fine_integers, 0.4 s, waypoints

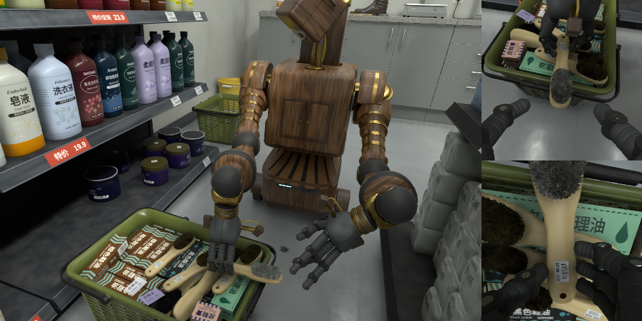R 752 -90 281, 9 2 -100, 99 13 10, 27, tips 0 -23 144, 23 21 146, 0 22 146, -23 21 146. L 736 96 379, 7 -74 -67, -100 -9 0, 68, tips 0 44 145, 23 -100 131, 0 -42 146, -23 -100 131. Camera 1326 135 880, -85 -28 -44, -33 94 3
75187,-9000,28114,20286,23214,1204,2724,0,-2286,14402,2303,2148,14626,0,2208,14627,-2303,2123,14599,73552,9607,37857,18093,-16600,8102,6820,0,4412,14494,2303,-10008,13146,0,-4178,14646,-2303,-10007,13147

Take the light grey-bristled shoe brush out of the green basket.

75250,-9038,27787,20326,23192,1260,1282,0,84,13409,2303,869,14227,0,837,14149,-2303,854,14204,73541,9611,37867,18100,-16596,8105,6838,0,4398,14528,2303,-10307,12873,0,-4235,14648,-2303,-10306,12874
